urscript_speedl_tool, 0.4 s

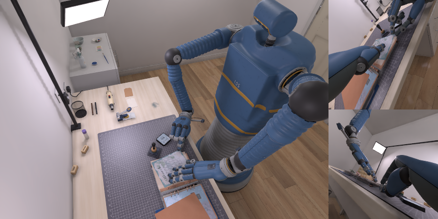R 100 1002 655, -24 48 -85, -26 -87 -42, 0, tips 27 61 196, 30 88 197, 11 69 115, -19 65 102. L 207 1032 442, -6 98 -17, 96 1 -26, 46, tips 93 -165 119, 47 -229 154, 8 -245 162, -30 -231 155. Camera 1040, 0 71 70, 100 -1 0

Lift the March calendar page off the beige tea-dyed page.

speedl(in_tool([0.000, 0.019, 0.038, 0.00, 0.00, 0.00]), a=5) # right
rq_move(255) # right
set_thumb([-0.001, -0.005, 0.002]) # right
set_index([0.000, 0.006, 0.005]) # right
set_middle([0.000, 0.002, 0.004]) # right
set_ring([0.000, 0.001, 0.003]) # right
speedl(in_tool([0.000, 0.000, 0.000, 0.00, 0.00, 0.00]), a=5) # left
rq_move(182) # left
set_thumb([0.000, 0.000, 0.000]) # left
set_index([0.000, 0.000, 0.000]) # left
set_middle([-0.002, 0.002, 0.003]) # left
set_ring([0.000, 0.000, 0.000]) # left
